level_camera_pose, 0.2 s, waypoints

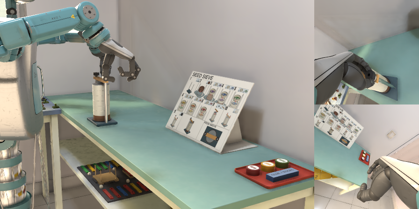R -108 174 1098, 0 100 0, 97 0 25, 21, tips 16 21 106, 17 72 107, 6 44 74. L -262 247 1845, 0 100 0, -28 0 -96, 24, tips 15 -27 124, 24 -67 125, 6 -66 124. Base. Camera 1273, 0 21 98, 100 0 0
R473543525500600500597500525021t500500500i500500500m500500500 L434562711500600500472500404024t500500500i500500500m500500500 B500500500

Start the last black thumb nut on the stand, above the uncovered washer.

R473543525500600500597500525022t500499501i499500500 L434562711500600500447500415009t502489497i499508499m500503498
